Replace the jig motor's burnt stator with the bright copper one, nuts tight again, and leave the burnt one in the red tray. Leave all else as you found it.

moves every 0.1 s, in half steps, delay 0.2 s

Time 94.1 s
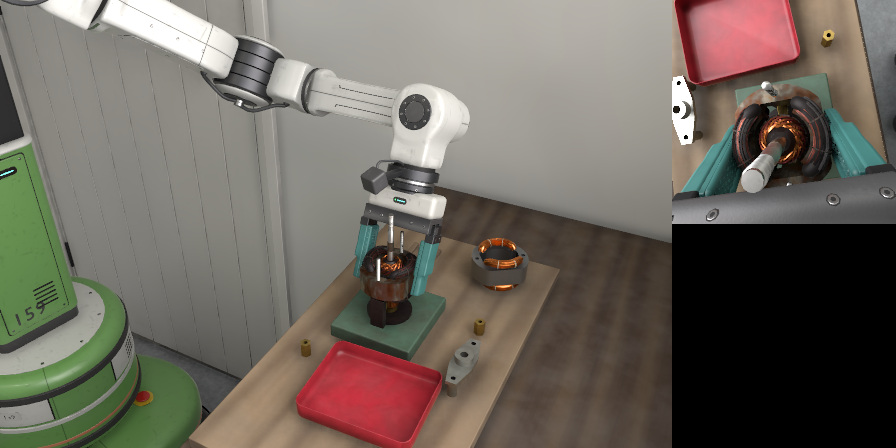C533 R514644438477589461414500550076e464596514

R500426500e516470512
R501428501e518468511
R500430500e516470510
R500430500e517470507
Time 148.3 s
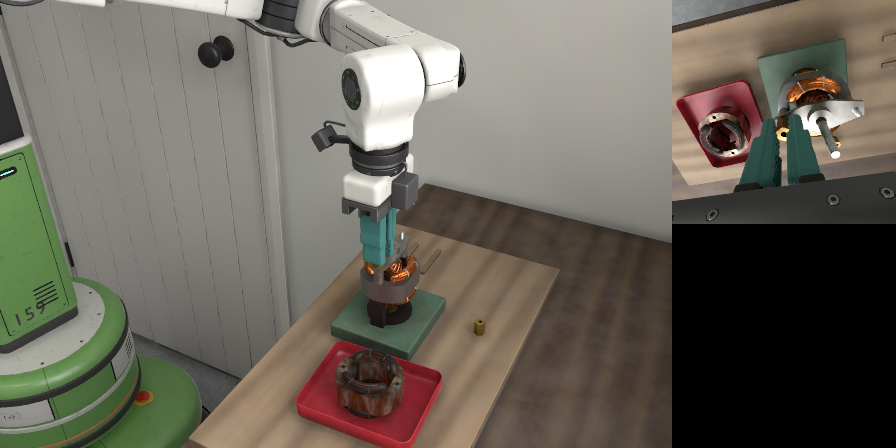C533 R511631432500600500561500580012e482569510

R500500500500612500500
R500500500500610500500e506480498
R500500500500610500500
R500500500501612499500
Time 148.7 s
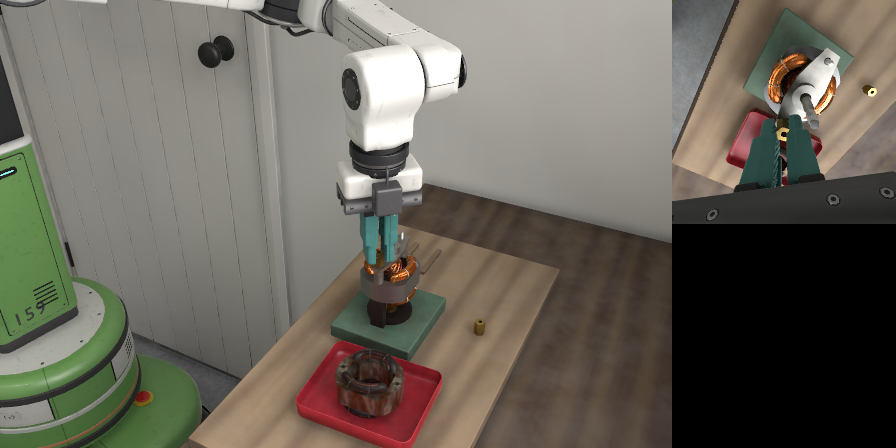C533 R511631432500600500599500512012e483565510

R500500500501612499500e504484499
R499500499500612500500
R499500499500610500500e504480499
R499500499500610500500
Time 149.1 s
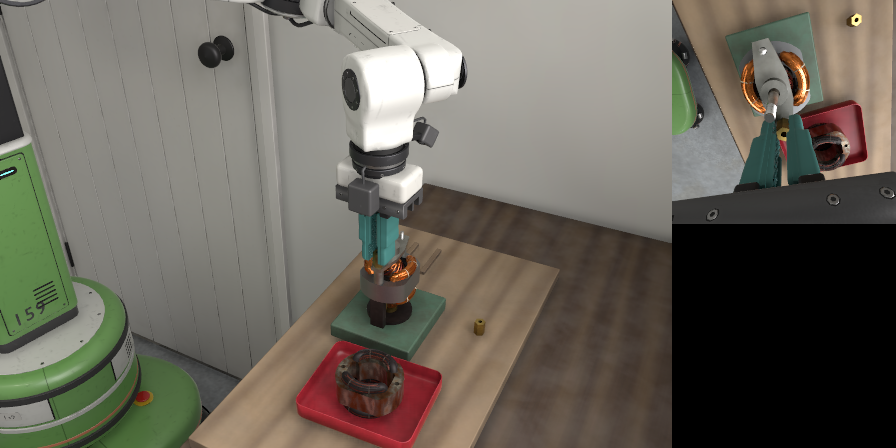C533 R511631432500600500570500429012e484560509

R500500500500612500500
R500500500500612500500e503486500
R500500500500612500500
R499500501500604500510
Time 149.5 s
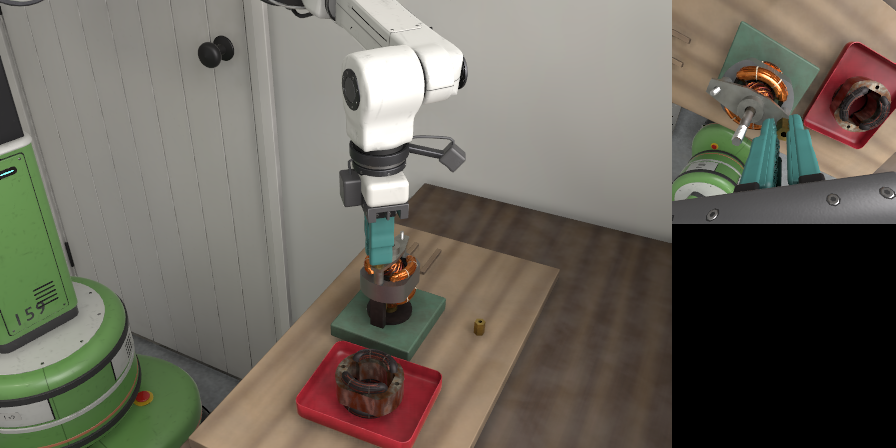C533 R511631432500600500508500400012e485558509

R499500501500566500507
R499500501500526500500
hold
hold
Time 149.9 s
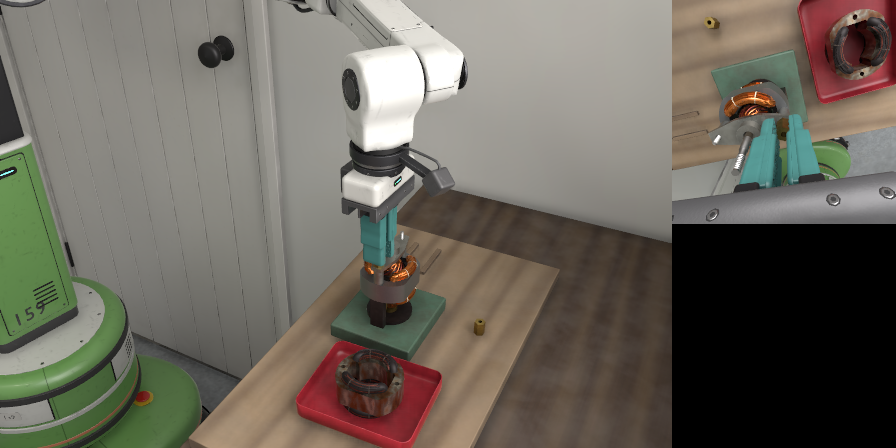C533 R511631432500600500443500418012e485556509

hold
hold
hold
R500498500500454500500e500500500
R500498500500410500500
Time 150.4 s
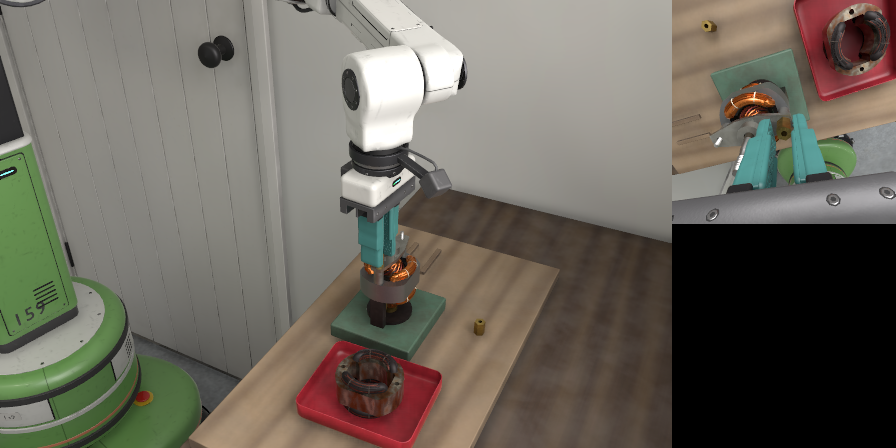C533 R511631432500600500441500419019e485556509

R499500499500390500500e500506497
R499500499500390500500
R500498500500390500500
R501498501500388500500
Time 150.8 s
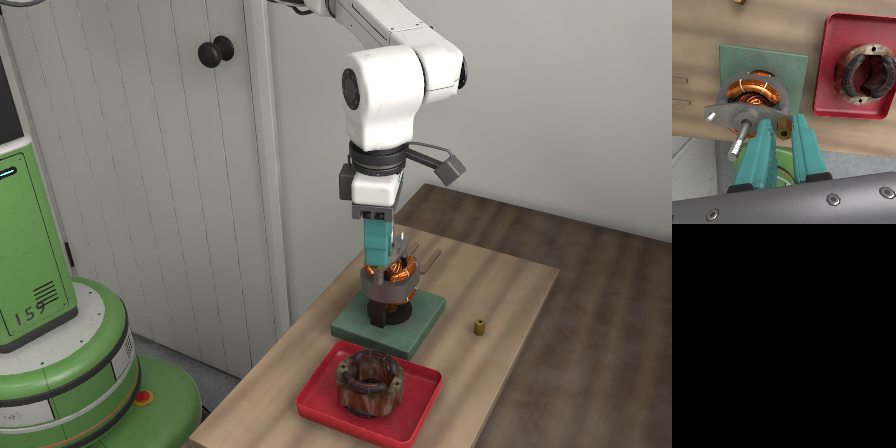C533 R511631432500600500489500401019e485557509

R500500500500388500500e497512500
R500500500500388500500
R500500500500390500500
R500500500500390500500e497514500
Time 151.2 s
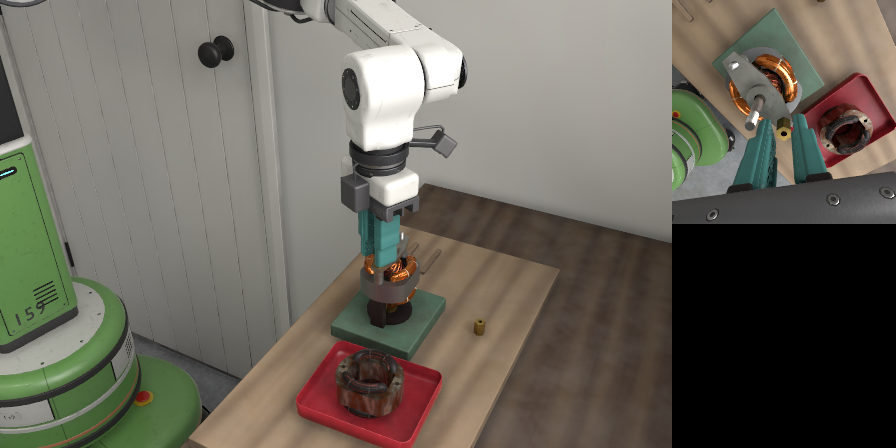C533 R511631432500600500564500423019e484560509

R500498500500388500500
R500498500500388500500
R499500501500390500500e496518498
R499500501500390500500
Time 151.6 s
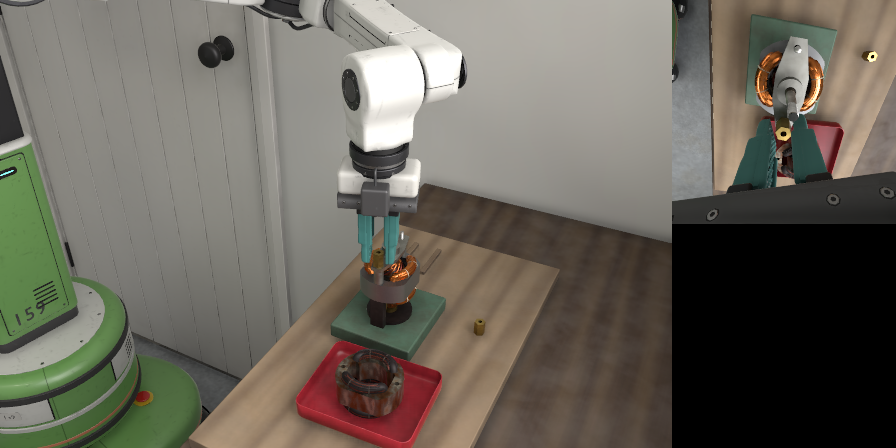C533 R511631432500600500600500493019e483563510

R500498500500388500500
R499500499500388500500e496518498
R500500500500388500500
R500498500500390500500
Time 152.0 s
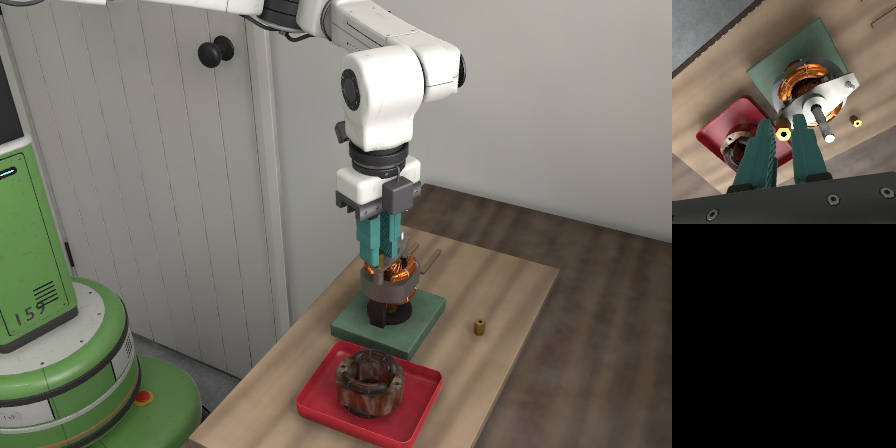C533 R511631432500600500574500567019e482568509

R500498500500390500500e493524498
R500500500500388500500
R497500500500388500500e492524497
R500500500499390499500
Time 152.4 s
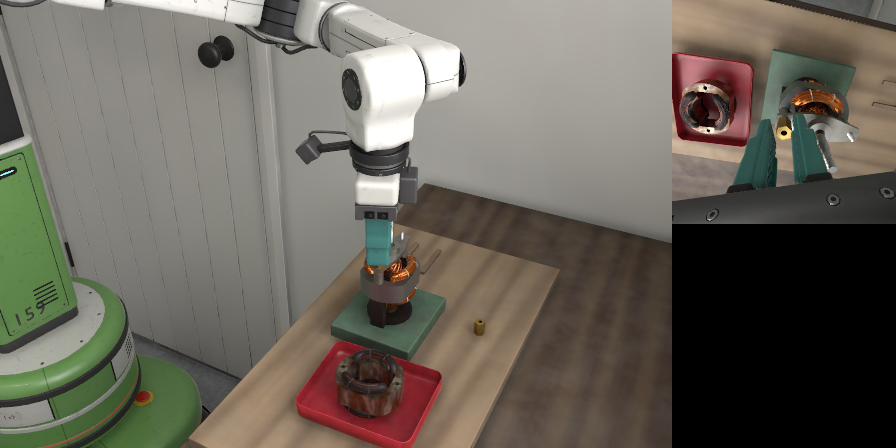C533 R511631432500600500493500600019e480574509

R500498500499390499500e490526495
R500500500500388500500
R500498500500388500500e491528492
R500500500500396500500
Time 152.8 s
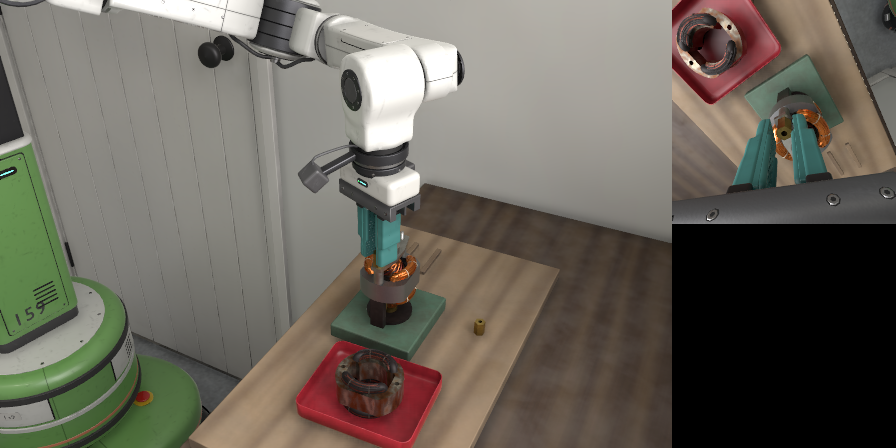C533 R511630432500600500423500564019e478580508

R500500500500434500500
R497500500500474500500
hold
R500498500500502500481
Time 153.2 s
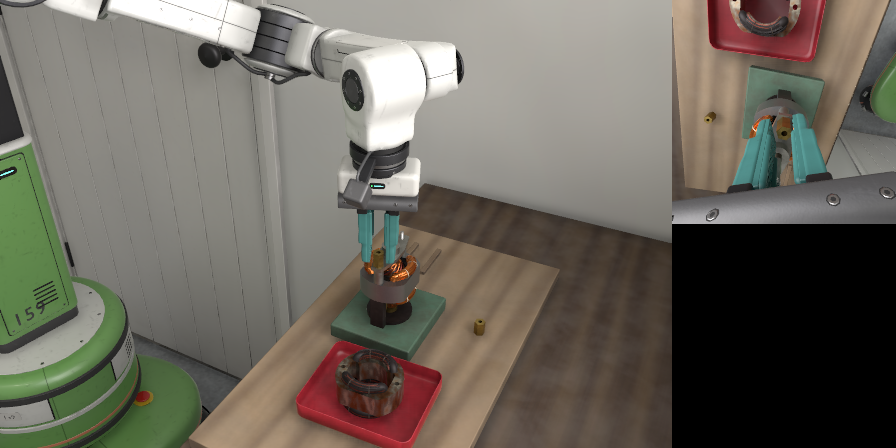C533 R511631432500600500401500511019e477584506

R500500500500502500500
R500500500
hold
hold
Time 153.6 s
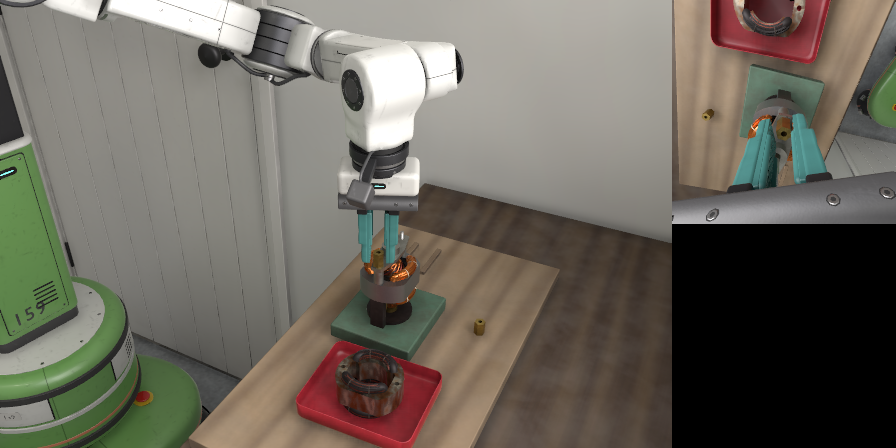C533 R511630432500600500400500510019e477584506

hold
R500498500500506500500
R500498500500542500500e507482505
R500498500500580500500
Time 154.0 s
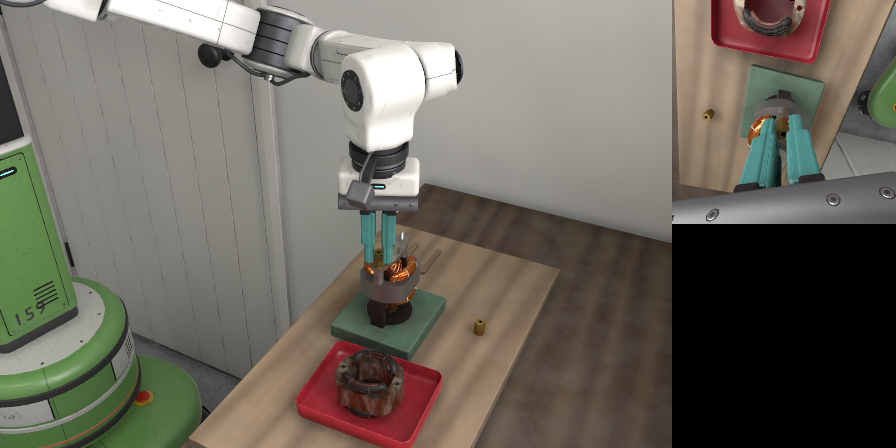C533 R511631432500600500400500510012e477584506

R500498500500600500500
R500498500500604500500e512468508
R500498500500606500500
R500498500500606500500
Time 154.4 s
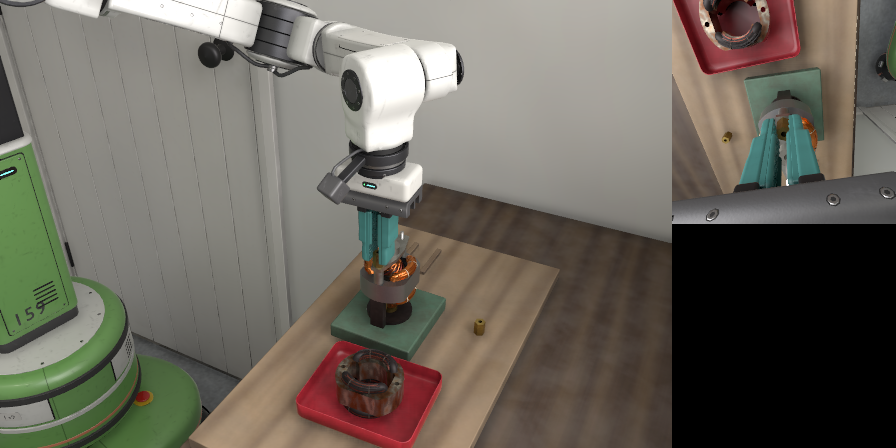C533 R511631432500600500422500562012e479578508

R500498500501606499500e508474503
R500498500501604499500
R500498500500604500500e510470502
R500498500500606500500
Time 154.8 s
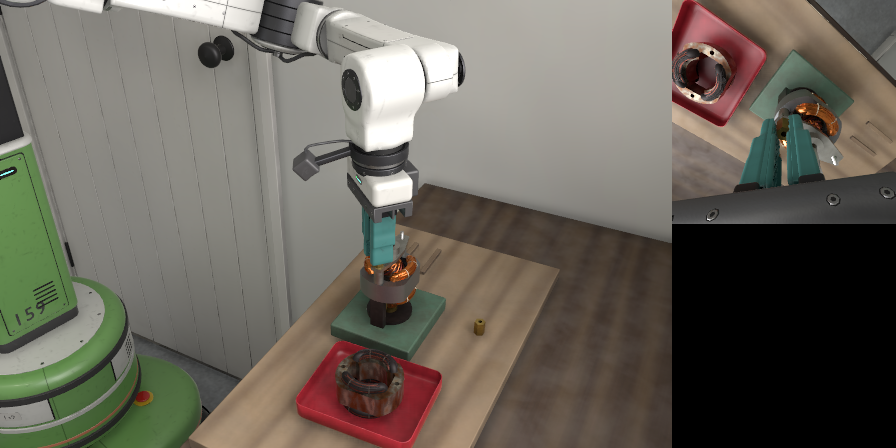C533 R511631432500600500477500597012e480574509

R500498500500606500500
R500500500500604500500e507476502
R500498500501604499500
R500498500501606499500
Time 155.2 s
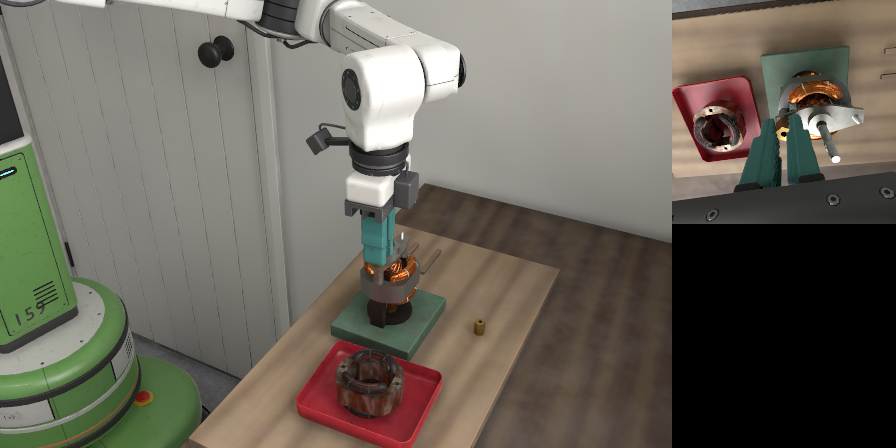C533 R511631432500600500559500581012e482568510

R500500500500606500500e506480500
R500500500500606500500
R500500500500604500500
R499498499500604500500e504482499
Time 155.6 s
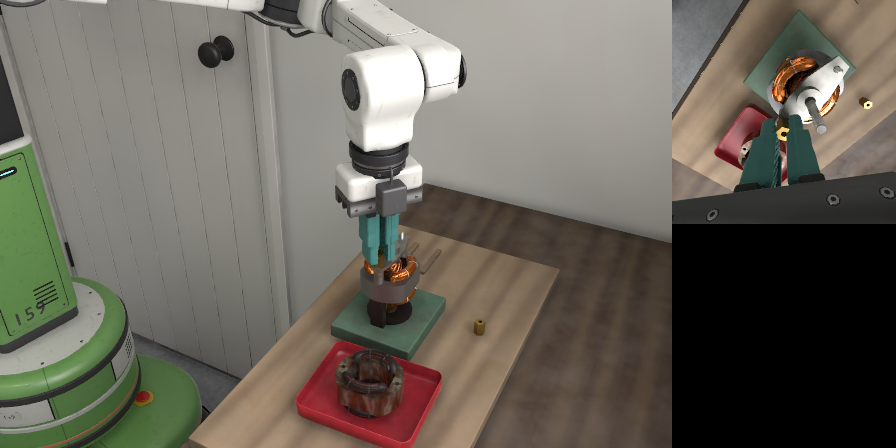C533 R511631432500600500598500518012e483564510

R499500499500606500500
R499500499500606500500
R499500499500606500500e504484499
R499498499500604500500
